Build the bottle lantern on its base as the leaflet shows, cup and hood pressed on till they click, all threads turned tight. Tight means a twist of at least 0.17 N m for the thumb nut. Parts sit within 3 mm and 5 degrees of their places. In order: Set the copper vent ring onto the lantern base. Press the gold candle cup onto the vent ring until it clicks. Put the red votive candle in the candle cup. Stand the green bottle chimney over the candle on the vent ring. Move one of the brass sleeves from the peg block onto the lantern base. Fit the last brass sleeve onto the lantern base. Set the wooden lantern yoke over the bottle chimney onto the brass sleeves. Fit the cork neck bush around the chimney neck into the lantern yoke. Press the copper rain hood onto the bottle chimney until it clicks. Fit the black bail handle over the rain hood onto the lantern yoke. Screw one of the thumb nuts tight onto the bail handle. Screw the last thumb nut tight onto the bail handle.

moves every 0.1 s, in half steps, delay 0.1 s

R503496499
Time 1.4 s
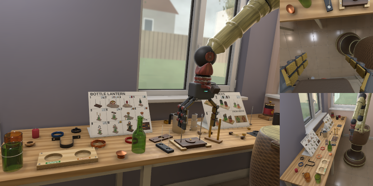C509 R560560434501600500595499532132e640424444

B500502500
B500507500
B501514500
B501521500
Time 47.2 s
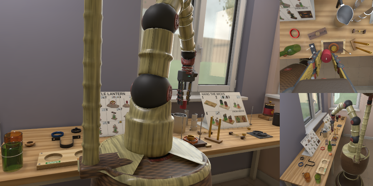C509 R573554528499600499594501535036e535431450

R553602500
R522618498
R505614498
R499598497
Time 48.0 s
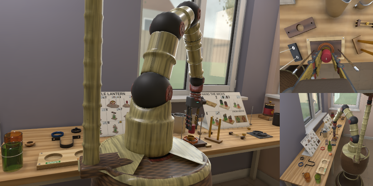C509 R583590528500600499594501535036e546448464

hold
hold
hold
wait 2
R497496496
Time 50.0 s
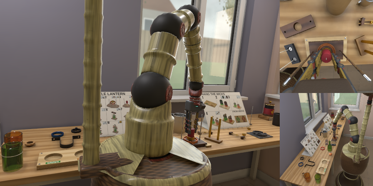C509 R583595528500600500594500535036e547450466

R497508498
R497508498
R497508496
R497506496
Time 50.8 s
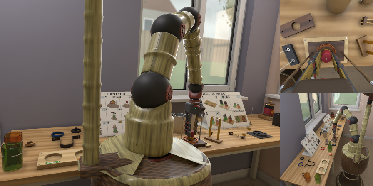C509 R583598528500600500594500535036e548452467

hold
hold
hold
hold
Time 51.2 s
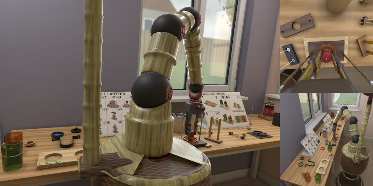C509 R583599528500600500594500535038e548452467

hold
hold
hold
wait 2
R499476497
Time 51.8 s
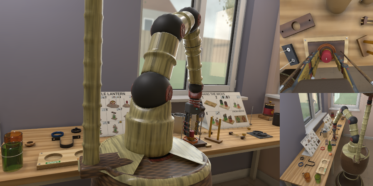C509 R583599528500600500594500535054e548452467

R499450497
R500414500
R498392499
R497374498
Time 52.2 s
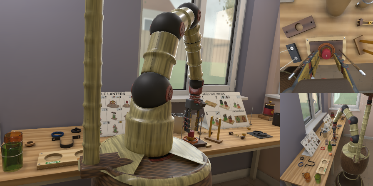C509 R583590528500600500594500535054e545447463

R490370494499500502494
R465378485
R436394476
R404428463
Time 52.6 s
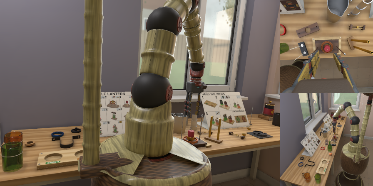C509 R580565526500600501594500535053e538434452

R385456456
R373478452
R371486451
R372492449499500502500
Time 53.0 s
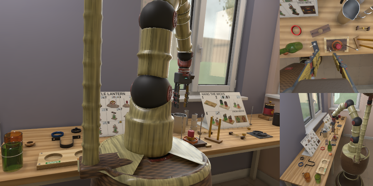C509 R558554518501600501594499535048e525425439

R374492450
R372490449
R372490449
R374490450
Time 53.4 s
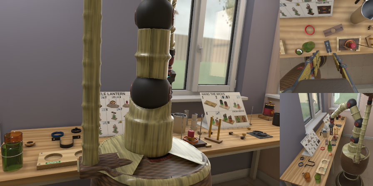C509 R532553509501600501594499535048e515421427

R382492453
R401502461
R425512470
R460520482
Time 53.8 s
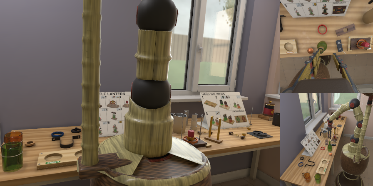C509 R509552500502600501594498535048e509418417

R488522493
R501516498
hold
hold
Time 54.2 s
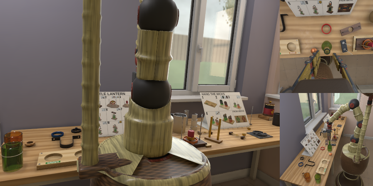C509 R503556498501600500594499535048e508419419

hold
hold
hold
R503498499
hold
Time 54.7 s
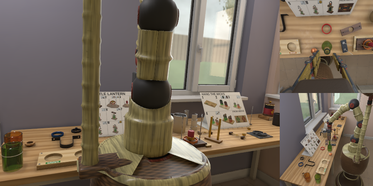C509 R503556498500600500594500535048e508419419

hold
R501498498
hold
R501500498
R503508499
R505522498
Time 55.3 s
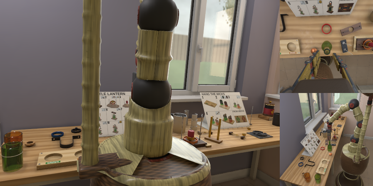C509 R503557498500600500594500535048e508419419

R507540499
R505552498
R503554499
R501548498
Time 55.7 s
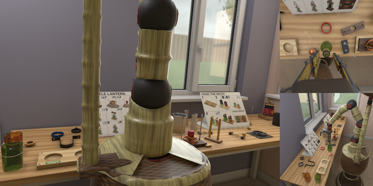C509 R504568498500600500594500535048e508422427

R501534498
R502520497
R501506498
hold
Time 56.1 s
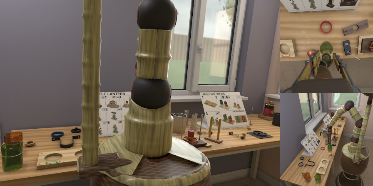C509 R504573498500600500594500535048e508424431

hold
R501496498500500500470
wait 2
R501498498
hold
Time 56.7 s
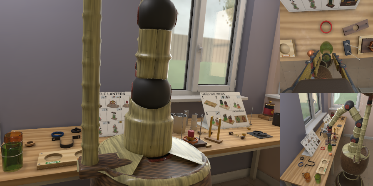C509 R504573498500600500594500535042e508424431

hold
hold
hold
hold
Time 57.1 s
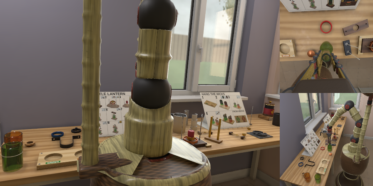C509 R504573498500600500594500535030e508424431

hold
R501476498
R501450498
R502416501
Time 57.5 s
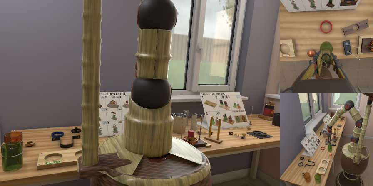C509 R504572498500600500594500535029e508424430

R501390498
R500372500
R502364501
R510364506
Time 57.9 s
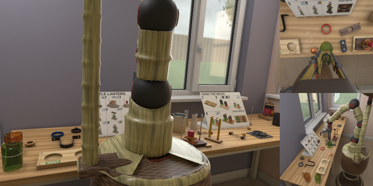C509 R504549498500600500594500535029e509417412

R525368512
R556388522
R587414533
R615448541
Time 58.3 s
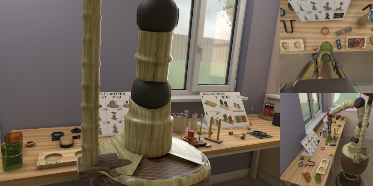C509 R509526500500600500594500535029e509415405

R626472545
R630486545
R630488545
R631488544
